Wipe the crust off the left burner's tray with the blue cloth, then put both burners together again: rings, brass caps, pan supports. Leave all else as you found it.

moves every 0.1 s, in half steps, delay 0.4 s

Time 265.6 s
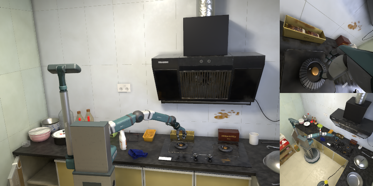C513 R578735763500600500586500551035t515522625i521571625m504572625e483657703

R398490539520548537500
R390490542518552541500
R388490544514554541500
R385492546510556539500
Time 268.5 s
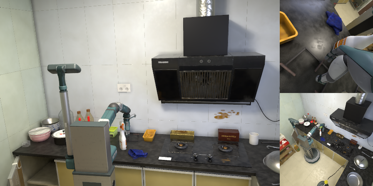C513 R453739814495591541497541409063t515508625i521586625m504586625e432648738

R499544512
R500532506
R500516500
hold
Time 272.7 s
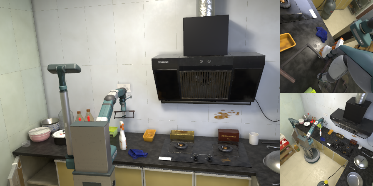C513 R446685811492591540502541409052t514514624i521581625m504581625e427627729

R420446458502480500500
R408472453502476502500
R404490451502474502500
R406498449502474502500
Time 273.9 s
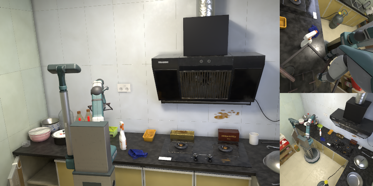C513 R396660785473591532541541418052t515514624i521581625m504581625e407602703

R447498471502480502500
R475496485
R498496496502496502500
hold
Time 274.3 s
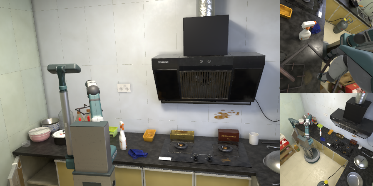C513 R375660775466591525557541429052t515514624i521581625m504581625e401599696

hold
hold
hold
hold
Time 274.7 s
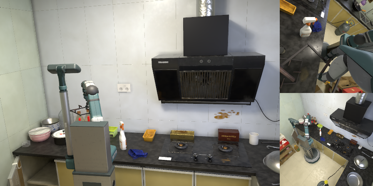C513 R369660772464591522562541433052t515514624i521581625m504581625e399599693

R506496500504500502500
hold
hold
hold
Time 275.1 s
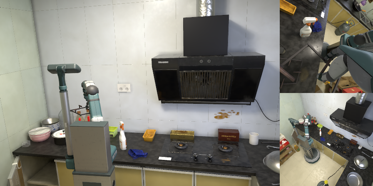C513 R370660772464591522562541433052t516514624i521581625m504581625e399599693

hold
B500500497
B499500491
Rt499524496 B498500483
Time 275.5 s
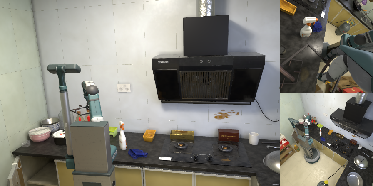C513 R370660772464590523562542433052t516514624i521581625m504581625e399598693

B498500476
R506496500 B497500469
B496500463
R506496500 B496500457
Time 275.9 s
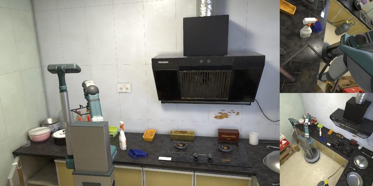C513 R372660773464590523561542432052t516514624i521581626m504581625e400598693

B495500451
B495500446
R506496500502502502500 B494500440
B494500436
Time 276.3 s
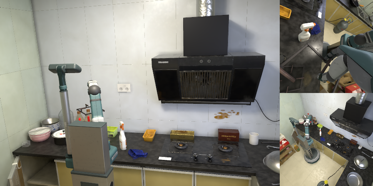C513 R384660774467590527554542427052t514514624i521581625m504581625e404598692

B493500432
Rt502524496 B493500428
R506496496 B492501423
B492501420
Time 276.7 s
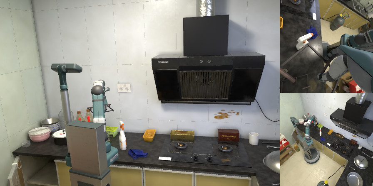C513 R406660774472590532540541418052t514514624i521581625m504581625e411598690

B492501418
B492501417
B491501415
B491501414
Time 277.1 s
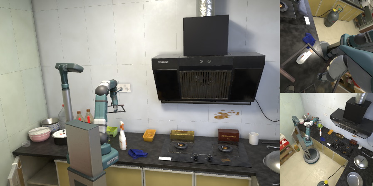C513 R433660769479590537521541411052t515514624i521581625m504581625e419598686

B491501414
B492501414
B492501415
B492501417
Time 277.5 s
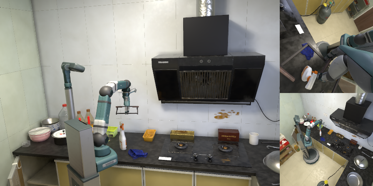C513 R462660755489590541499541409052t515514624i521581625m504581625e428598679

B492501419
B492501421
B492501424
B493501428
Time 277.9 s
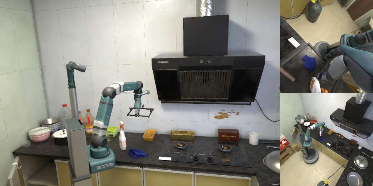C513 R487660735500590543475541412052t516514624i521581625m504581625e435598669

B494501432
R502498498 B494501437
B494500442
Rt500523495 B495500447
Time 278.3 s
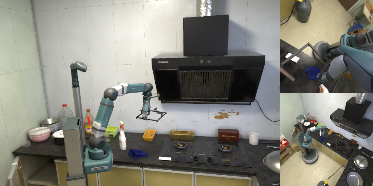C513 R504660711510590541456541420052t516514624i521581625m504581625e438598659

B495500452
R500496498 B496500457
B496500464
B497500470
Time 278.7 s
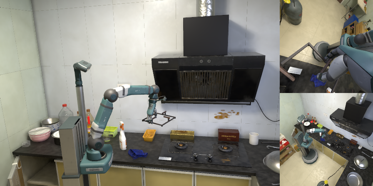C513 R514660690518590539442541430052t516514624i521581625m504581625e440598651

B498500477
R500496498502498498500 B499500484
B499500491
B501500496
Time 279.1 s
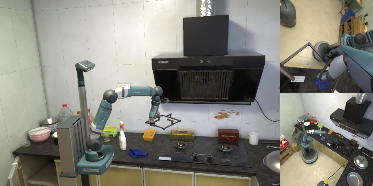C513 R518660675522590536434541438052t516514624i521581625m504581625e439598645

R498496498 B505500499
B511500500
B518500499
B525500498
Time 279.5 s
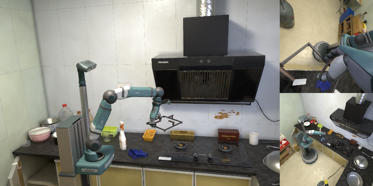C513 R519660670523590536432542440052t516514624i521581625m504581625e439598642

B531500497
B537500497
B542500496
Rt499523496 B548500496
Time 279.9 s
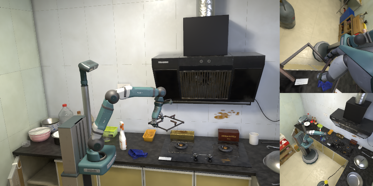C513 R524660669524590536432542440052t515514624i521581626m504581625e443598642

B553500496
B558500496
B561500495
B564500495
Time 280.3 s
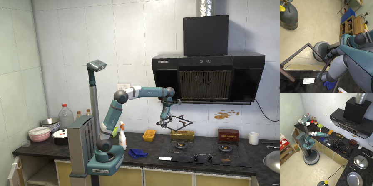C513 R541660665524590536431542440052t515514624i521581626m504581625e458598638

B568500495
B571500495
B572500495
B573500495
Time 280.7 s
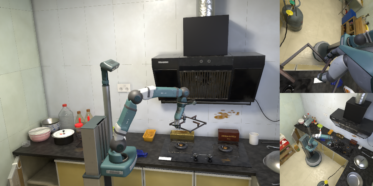C513 R566660658524590535431542441052t514514624i521581626m504581625e482598633

B574500495
B574499495
B573499495
B572500496
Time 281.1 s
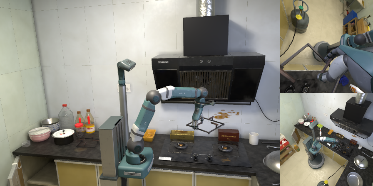C513 R596660650525590535430541442052t514514624i521581626m504581625e512598626

B570500497
Rt502523496 B568500495
B565500495
B561500496
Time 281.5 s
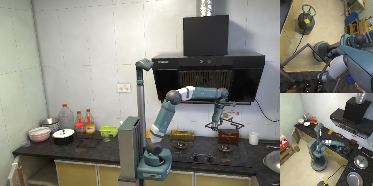C513 R628660640525590535429541443052t514514624i521581626m504581625e543598617

B558500496
B553500496
B548500496
B543500497
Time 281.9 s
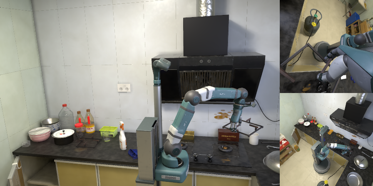C513 R656660631525590534428541444052t515514624i521581626m504581625e571598610

B537500498
B530500498
B524500498
B518500499
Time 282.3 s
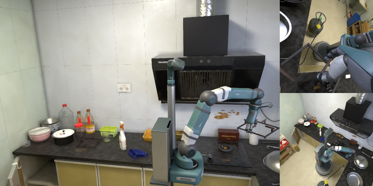C513 R678660624526590534428541445052t515514624i521581626m504581625e594598603

B512500500
hold
hold
hold
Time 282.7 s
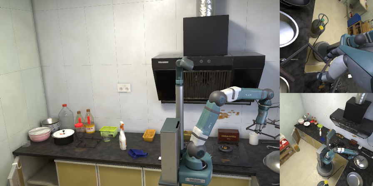C513 R690660620526590534427541445052t515514624i521581626m504581625e607598599

hold
hold
hold
hold
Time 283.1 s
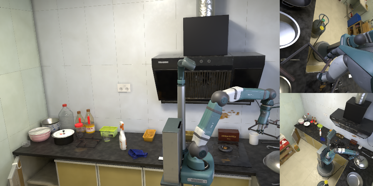C513 R691660619526590534427541445052t515514624i521581626m504581625e610598598

R495512520502494498500
R490530544502490498500
R485548563500484498500
R482556575502480498500t499524496
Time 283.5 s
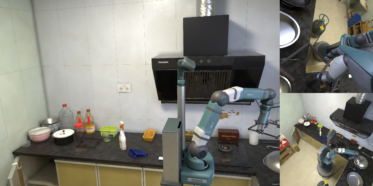C513 R691660620526590534427541445052t515514624i521581626m504581625e610598598

R482562579502480498500
R482562581502480498500
R484562579502480498500
R484562579502480498500
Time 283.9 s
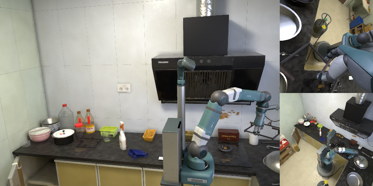C513 R689668631523590536433541439052t516514624i521581626m504580625e610599601

R484564579502480498500
R484562581502480498500
R484562581502480498500
R484562581502482498500
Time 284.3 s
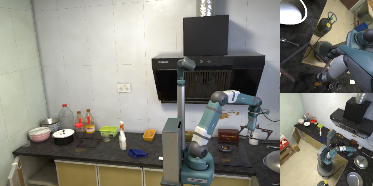C513 R685682650517591539442541429052t515514624i521581626m504581625e613602609

R484562581502482498500
R484562581502482498500
R484562581502484498500
R486560581502484496500
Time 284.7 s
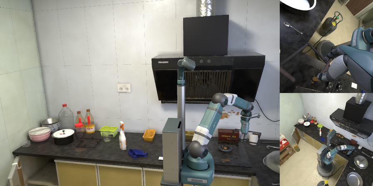C513 R680697668511591541453541422052t515514624i521581626m504581625e617607619

R486562581502484496500
R486562581502486498500
R486562581502486498500
R486560581502486498500
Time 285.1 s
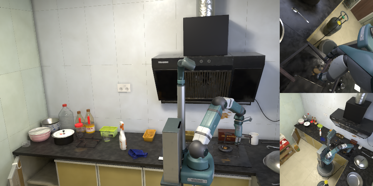C513 R676711687506591541463540416052t515514624i521581626m504581625e620617632

R486556577502488496500
R488552570504490496500
R491542556504490496500
R496530542502492498500
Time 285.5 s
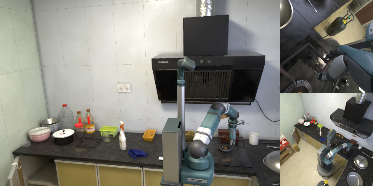C513 R671725706501591541472540413052t514514624i521581626m504581625e623630645

R499514522t502523496i499481497m501490498
R502502506
hold
hold
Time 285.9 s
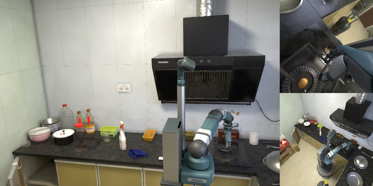C513 R668737720498591542479540411052t514514624i521581626m504581625e623646655

R504496496504500498500
hold
R504506498
R508528496502500500500
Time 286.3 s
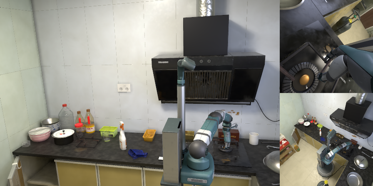C513 R668738722498591542480540411052t516514624i521581625m505581625e623651657

R510544495500500502500
R508544494
R504538496t499524496
R502528498
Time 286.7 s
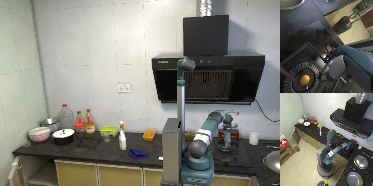C513 R668740722498591542480541411052t516514624i521581625m505581625e623651657

R500516498
R502504500
R502500498
hold
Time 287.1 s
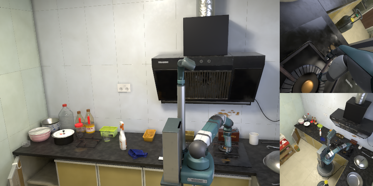C513 R669749721497591541479540411052t516514624i521581625m505581625e624658658

hold
R500496500
hold
hold
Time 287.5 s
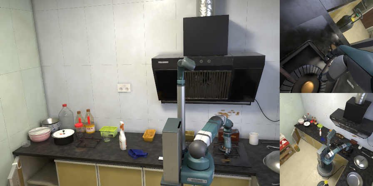C513 R669750721497591541479540411052t515514624i521581625m505580625e625660658

hold
R504500498500500500500t501522496i500484497m500492498
Rt500510499i500493499m500496499
Rt500499500i500501500m500501500
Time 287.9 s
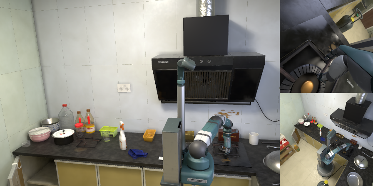C513 R668750722497591541479540410052t515514624i521581625m505580625e624659658

Rt500498500i500503500m500503500
Rt500496500i500504500m500504500
Rt500493500i500506500m500507500
Rm500505500
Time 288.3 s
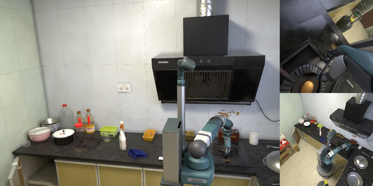C513 R668751722496592540479539410053t515513624i521581625m505581625e624661659

Rt500497500i500502500
Rm499500500
R498482492
R499456484
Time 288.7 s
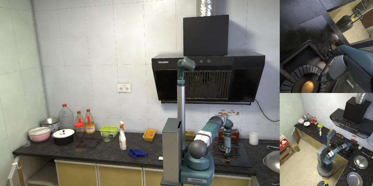C513 R669750721497591541479539410064t515507625i521586625m505587625e625660658

R505422480504496500500
R513398483506488500500
R533406478512468503500
R560432465520444503500
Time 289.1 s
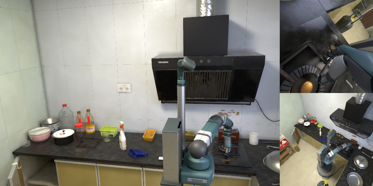C513 R669748720497591541479540411067t515506625i521587625m504588625e624658658

R578450458524428501500
R580456456524424497500
R578458458522422493500
R578456460518422491500
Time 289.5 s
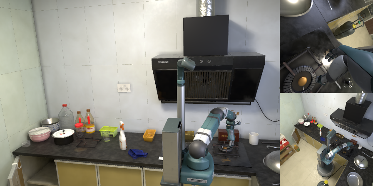C513 R673729716489588546494546411067t515506625i521588625m504588625e624643652

R578456462515420489500
R576456462513418485500
R574456464511418483500
R572456464507420480500
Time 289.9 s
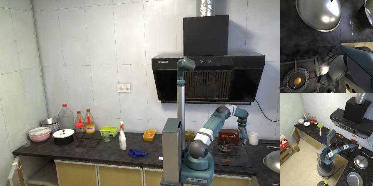C513 R690719707463580547541559431067t515506625i521588625m504588625e631637642

R570458466503420478500
R566458467501422478500
R558464471497432480500
R547470476497442482500
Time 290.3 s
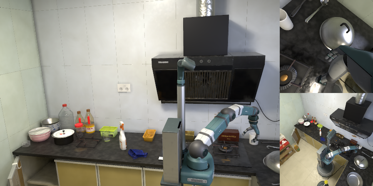C513 R706710698450582527578557473067t515506625i521588625m504588625e637638636

R529482485497462488500
R510492495498484494500
hold
hold
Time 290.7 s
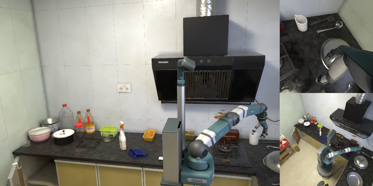C513 R719702691455590500588544518067t515506625i521588625m504588625e643645633

hold
hold
hold
R498500502
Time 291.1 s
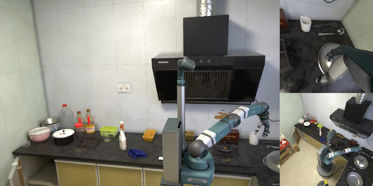C513 R722700689460591494587540528067t515506625i521588625m504588625e644647633

R498500504
hold
R500500500
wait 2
R500500500 B497500500
B492500500
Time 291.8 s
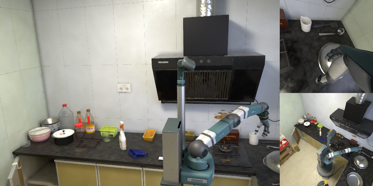C513 R722700690459591494587540528067t515506625i521588625m504588625e644648633

B486500500
B480500501
B475500501
B469500501
B464500501
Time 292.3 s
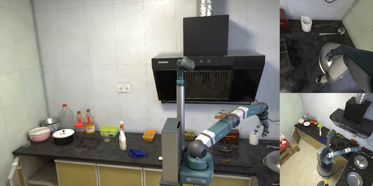C513 R720700690459591495587541528067t515506625i521588625m504588625e643648633

B459500501
B454500502
B449500502
B445500502
